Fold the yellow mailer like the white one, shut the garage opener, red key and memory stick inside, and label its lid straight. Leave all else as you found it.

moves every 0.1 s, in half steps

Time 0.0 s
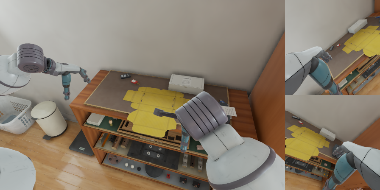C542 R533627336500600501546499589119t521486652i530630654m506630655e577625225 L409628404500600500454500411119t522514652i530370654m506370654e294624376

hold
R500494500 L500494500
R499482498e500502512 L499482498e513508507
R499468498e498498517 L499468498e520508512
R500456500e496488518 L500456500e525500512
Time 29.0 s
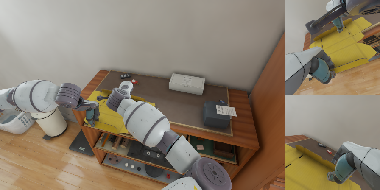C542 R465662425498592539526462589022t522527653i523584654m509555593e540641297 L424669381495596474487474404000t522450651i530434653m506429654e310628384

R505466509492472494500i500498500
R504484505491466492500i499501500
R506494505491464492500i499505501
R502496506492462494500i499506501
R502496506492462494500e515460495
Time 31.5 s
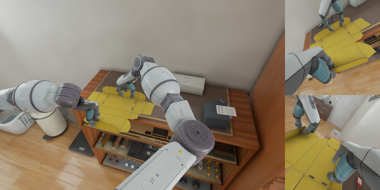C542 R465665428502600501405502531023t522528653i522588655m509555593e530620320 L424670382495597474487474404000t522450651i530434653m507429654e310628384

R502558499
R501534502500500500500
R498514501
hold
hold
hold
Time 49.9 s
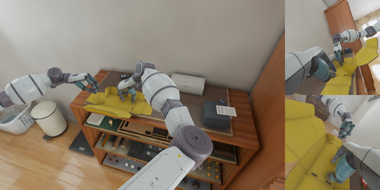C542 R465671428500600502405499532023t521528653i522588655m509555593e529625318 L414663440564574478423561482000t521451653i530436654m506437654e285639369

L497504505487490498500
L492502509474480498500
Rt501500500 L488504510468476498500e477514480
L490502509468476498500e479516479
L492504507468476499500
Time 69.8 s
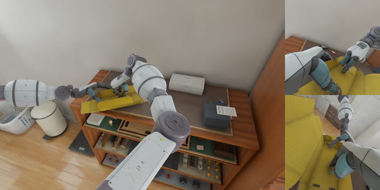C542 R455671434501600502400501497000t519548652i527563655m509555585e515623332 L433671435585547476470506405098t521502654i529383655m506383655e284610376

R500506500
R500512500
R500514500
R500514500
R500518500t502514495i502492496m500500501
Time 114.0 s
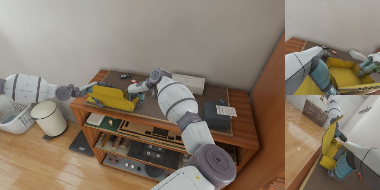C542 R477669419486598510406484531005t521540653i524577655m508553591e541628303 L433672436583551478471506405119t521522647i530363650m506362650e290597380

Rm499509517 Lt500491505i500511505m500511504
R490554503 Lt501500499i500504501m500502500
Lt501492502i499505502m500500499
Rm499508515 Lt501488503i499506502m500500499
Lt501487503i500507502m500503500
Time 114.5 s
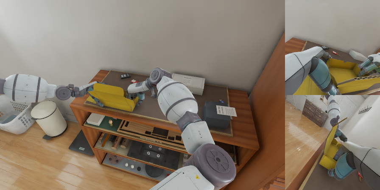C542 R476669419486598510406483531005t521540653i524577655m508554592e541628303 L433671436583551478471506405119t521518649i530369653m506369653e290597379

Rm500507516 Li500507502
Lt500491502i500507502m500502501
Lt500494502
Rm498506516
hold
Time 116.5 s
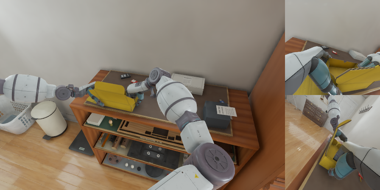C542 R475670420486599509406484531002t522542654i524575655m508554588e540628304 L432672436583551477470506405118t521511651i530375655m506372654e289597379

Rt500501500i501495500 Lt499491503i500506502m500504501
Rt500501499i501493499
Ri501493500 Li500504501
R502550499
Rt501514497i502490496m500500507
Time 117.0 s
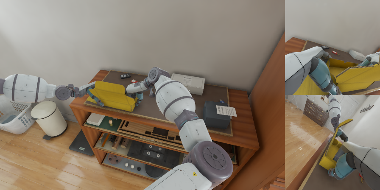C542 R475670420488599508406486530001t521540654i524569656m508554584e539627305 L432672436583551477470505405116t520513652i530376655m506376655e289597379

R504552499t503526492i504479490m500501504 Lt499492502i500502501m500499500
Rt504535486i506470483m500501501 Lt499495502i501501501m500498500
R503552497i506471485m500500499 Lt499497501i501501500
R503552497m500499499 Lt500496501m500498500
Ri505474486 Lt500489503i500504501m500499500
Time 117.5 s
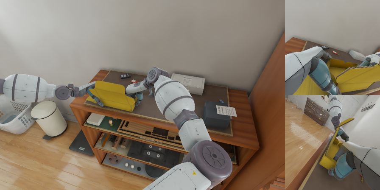C542 R475671420489599508406488530000t521542653i525565654m508558580e539627305 L432671437583551477471505405119t521517651i531373655m506374655e289597379

Rm500498499 Lt499485504i499505502m500502500
R504552499
hold
R503552497 Lt499489503i500505501
Lt500491502i500505501m500499500
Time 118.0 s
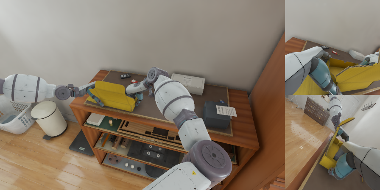C542 R475671420490599507405488530000t521543653i526566654m508559579e539627306 L432671436583551477470505405118t520514652i530374655m506375655e289597379

Lt500492502i500503501
Lt500493502i500501501
Lt499495502m500499500
L504506505498500501500t499495501i500503501
Li500503501m500499500
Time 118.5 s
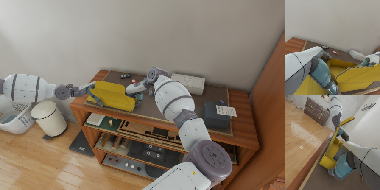C542 R475671420490599507405488530000t521543653i526566654m508559579e539627306 L432671436582551476470504405119t520519650i530372654m506374655e289597379

L506508505500500500500
hold
hold
Lt501493504i500503501
Lt500498501i500501500
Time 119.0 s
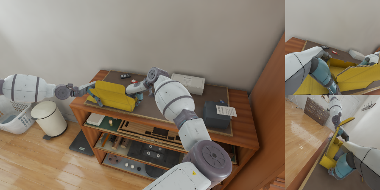C542 R475671420490599507406488530000t521543653i526566654m508559579e539627306 L432671436582551476470505405119t520519649i530371654m506374655e288598379

Lt500501500i500501500
Li500501500
hold
Li500499500
Lt499497501
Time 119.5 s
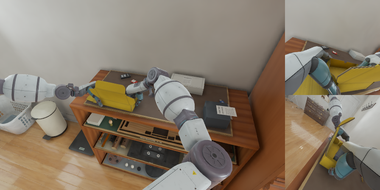C542 R475671420490599507406488530000t521543653i526566654m508559579e539627305 L432671436583551477470505405119t520522648i530372654m506374655e289598379

R503550497t503529489i504476489m501497500 Lt499496501
R503542497t503523492i503482492m501498500
R501532497t502519494i502486494 Lt500496501
R502524499t502516496i502488496 L504508505t500495501
R501518497t502514497i501491497m500498500 Lt500494502
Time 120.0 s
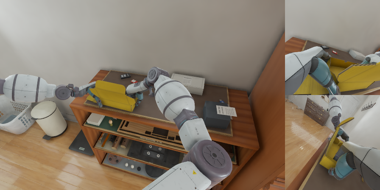C542 R475671420489599507406488530000t521543653i525566654m509558579e539627305 L432672436583551477470505405119t519523647i530371654m506374655e289597379

R501516497t501512497i501492497
R502514499t502511497i501493497 Lt501492504
Rt501510497i501493498 Lt501492504
R500512500i501494498 Lt501492504
Rt501509498 Lt502492504
Lt502492503i500502501
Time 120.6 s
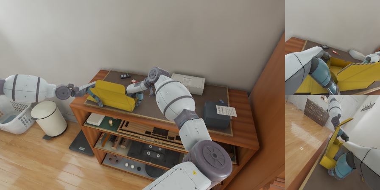C542 R475671420488599506406487531000t521542653i525567654m509557578e539627305 L432672436582551476470505405119t519521648i530370653m506374655e288598379

Rt501509498 Lt502492503
hold
Rt501509498i501495499 Lt502495502i499500500m500498500
R501510497 Lt502501500i500495497m500494499
Lt503501500i499493496m500492498
R500510500t501508498 Lt504502499i500493495m500494497
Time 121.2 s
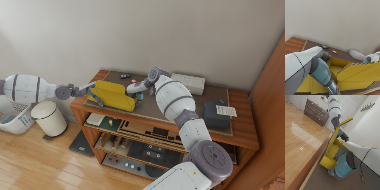C542 R475671419488599506406487531000t521543653i525568655m509557578e539627305 L432672437582551476470505405119t519520648i530367652m506369654e288599379

Lt504500499i500492494
Lt503500499i500499498
Lt502500499i500502501
Lt501501498i500504503
Lt499499500
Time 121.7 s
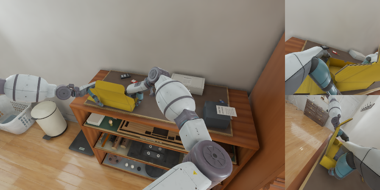C542 R475671420488599506406487531000t521542653i525568655m509556578e539627305 L433672437583551477470505405119t523521647i530364650m506366652e289598379

R502508499 Lt498497502
hold
hold
hold
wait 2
L499500498
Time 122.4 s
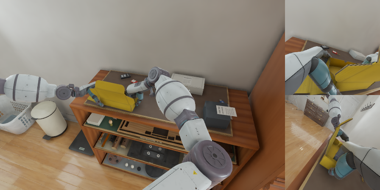C542 R475671420488599506406487530000t521543653i525568655m509556578e539627305 L433672437583551477470505405119t521518649i530365651m506366652e289597379

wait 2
Rt501507498i501494498
Rt500503499i500497499
R500506500t500499500i500501500
R500504500
Ri500501500
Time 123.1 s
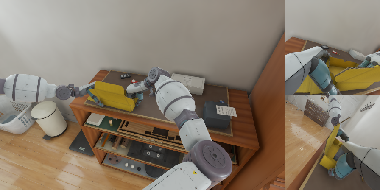C542 R475671420488599506406487530002t521541654i525570655m509556578e539627305 L432672436583551477470505405119t521518649i530365651m506366652e289597379

Rt500499500i500501500
R502502499t500499500i500501500
Rt500495500i499506500m500500502 L500500500i500501500
Ri499508499m500499507
Rt501497500i499508499m500496510
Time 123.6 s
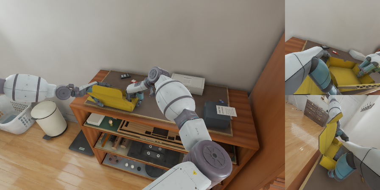C542 R475670420488599506406487530010t521536654i524578655m509555581e539627305 L432672436583551477470505405119t521518649i530366651m506366652e289597379

Rt501501500m499499510
Rt501503500m499498511
R500506500m499501510
R500506500i500498500m500501511 Li501500501
R500508500i500497500m500503511
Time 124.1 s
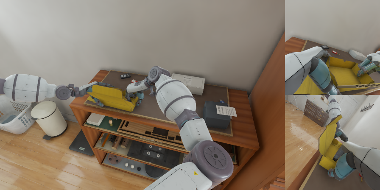C542 R476669419488599507406486531008t522539654i523582655m509552591e540627305 L432672436583551477470505405119t521518649i530364651m506366652e289597379

R500506500i500496500m499504511 Li501501501
R498506501m499505510 L500502500502500499500
Ri500496499m499505509 Li500503501
Ri500496499 Li500503501
Ri500496499m500504506
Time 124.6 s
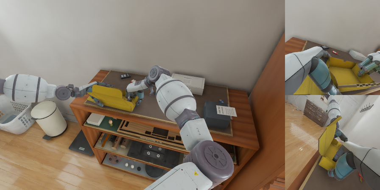C542 R476668419487599507406486531007t522539654i523579655m508554596e540627305 L432672436583551477471505405119t521518649i530365651m506366652e289597379

Ri500496500
Rm500503505
R498508501m500503504 Li501502500
R500506500t500502500m500501501
R502504499t500506500i500499500m500498497
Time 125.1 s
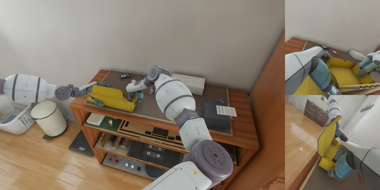C542 R475669419488599506406486530007t522539654i524576655m508557598e539627305 L432672436583551477470505405119t521518649i530368651m506366652e289597379

R504496501500500500500t500503499i500498499m500497495 Lt500501500i500499500m500499500
Rt500508498i501492498m500498495 Lt500498501i499500500m500501500
R502498499t501513496i502487496m500499496 Lt500501500i499498499m500499500
Rt501515495i502486496m500499496 Lt501500500i500499500
R500500500t501515495m500500496 Lt500501500
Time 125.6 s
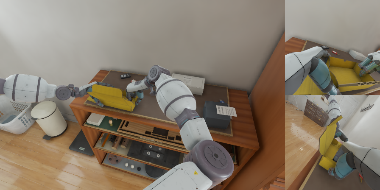C542 R476668419488599506406486530000t522544653i525570653m508554591e540627305 L432672436583551477470506405119t521519649i530365651m506365652e289597379

R500502500m500500496
R500504500m500500496
R500506500t501511497m500500496 Lt501499500
Rm500500496 Lt501498500i500501500
R500502500 Li500502500
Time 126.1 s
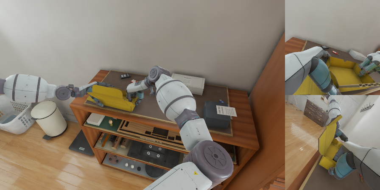C542 R476669419488599506406486530000t522545652i525570654m509555584e540627305 L432672436583551477470506405119t521518649i530366651m506365652e289597379

R500502500i502491497m500500496
Lt500499501
Rt501512496m500500496 Li500499500
Lt500500501
R500510500i501490497m500501498
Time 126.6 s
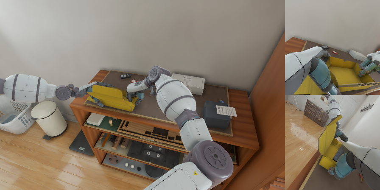C542 R476669419488599506406486530000t522545652i525570654m509555580e540627305 L432672436583551477470506405119t521519649i530365651m506365652e289597379

R500520500
R498526501 Lt501498500
R498532501500500500500 Lt502497500
R498530501t502510497
R498528501
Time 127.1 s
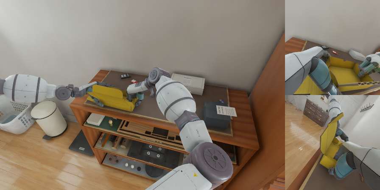C542 R476671419488599507406486531000t522546652i525570654m509556578e540628304 L432672436583551477470506405119t522517649i530365651m506365652e289597379

R498530501 Lt500501500i500502501
R500532500
R500532500 Lt499501500
R500534500
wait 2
Lt500498502m500503502
R500534500 Lt500495503m500505503
Lt500497501m500506502
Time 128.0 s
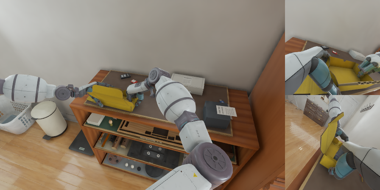C542 R476671419488599508406486530000t522545652i525570654m509557577e539629304 L432672436583551477470506405119t521520650i530365651m506367654e289597379

Lt501492502i500504502m500501500
R498536501 Lt501485504i500508503m500501499
Lt501482505i500511503m500501499
Li500511503
Lt501488503i500511503
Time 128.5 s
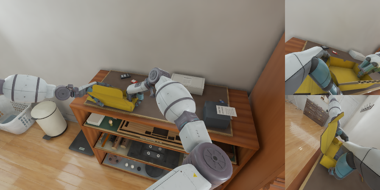C542 R476671419488599508406486530000t522545652i525569654m509557577e539629304 L432671436583551477470506405119t522513651i529368651m506371653e289597379

Lt500490502m500501500
hold
hold
hold
R500538500t500509498i501493498 Lt499492502i501507503
R500542500t500507498i501495498 Lt499497501i501505502m500498500
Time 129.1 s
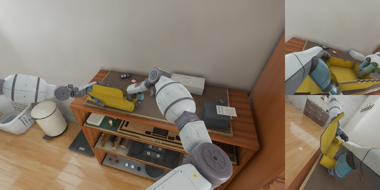C542 R476671419488599508406486530000t522545652i525569654m509557577e539629304 L432671436583551477471506405119t522512651i529367651m506372653e289597379

R498544501t500506499i501496499 L504504505t499499501i501504502m500497500
R498546501 Lt499500500i500504502
R498548501t500506499i500497500 Lt499500500i500504501m500498499
Rt500506498i500498499 Lt500499500i500504501m500498499
R500548500
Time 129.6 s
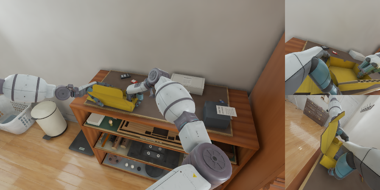C542 R475671420488599509406486530000t522542653i525569654m509556575e539629305 L432671436583551477471506405119t521515651i529366651m506368653e289597379

R500550500t500506498i500499499 Lm500499500
Lt500495501i501506502m500501500
Rm500499505 Lt499490503i501509503m500503501
Rt500506499 Lt499488503i500511504m500504501
hold
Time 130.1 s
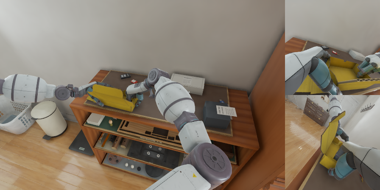C542 R475672420488599509406486530000t522542653i525569653m509556575e539629305 L432671436583551477470506405119t521512651i530370652m506370653e289597379

hold
Rm500499506 Lt500485504i500512504m500508502
Lt501490503i500509503m500507501
Lt501491503m500504501
Lt501493502i500507502
Lt501493502i500506502m500498500
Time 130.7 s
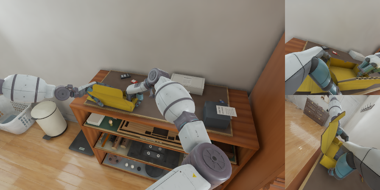C542 R475672420488599509406486530000t522542653i525569653m509556575e539629305 L432671436583551478471506405119t520514651i530370653m506376655e289596379

Li500505502
hold
Lt502492503
hold
hold
Lt500499500i501494497m500508500
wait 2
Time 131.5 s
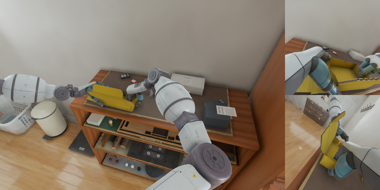C542 R475672420488599509406486530000t522542653i525569653m509556575e539629305 L432671436583551478471506405119t520517650i530367652m506380655e289596379

Li501495498m500507500
Lm500509500
Li501495498m500511500
hold
hold
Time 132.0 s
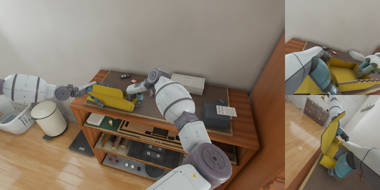C542 R475672420488599509406486530000t522542653i525569653m509556575e539629305 L432671436583551478471506405119t520518650i531363651m505382654e289597379

Li499502501m501502500
Lm501503500
Lm501505500
Lm501508500
Lt503487503m500511500
Lt504485503
Lm500511500
Lt503492502m500514500
